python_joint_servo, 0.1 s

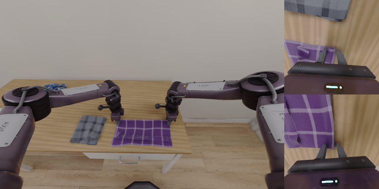R joints 94 25 -127 80 -57 12 -123, 521 -178 834, -5 0 -100, 100 -1 -5, 33. L joints 83 27 -108 75 -70 1 48, 525 159 834, -4 0 -100, 100 -1 -4, 34. Torso joints 764. Base. Head 0 45. Camera 138 0 1477, 70 0 -71, 0 -100 0
right.servo_j([1.648, 0.445, -2.220, 1.401, -0.997, 0.201, -2.154])
right.gripper.move(0.033)
left.servo_j([1.449, 0.474, -1.877, 1.312, -1.219, 0.016, 0.845])
left.gripper.move(0.034)
torso.move(0.764)
base.move(0.000, 0.000, 0.000)
head.move(-0.002, 0.786)

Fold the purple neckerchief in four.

right.servo_j([1.647, 0.446, -2.220, 1.405, -0.996, 0.198, -2.153])
right.gripper.move(0.028)
left.servo_j([1.448, 0.476, -1.877, 1.316, -1.218, 0.014, 0.847])
left.gripper.move(0.029)
head.move(-0.001, 0.786)
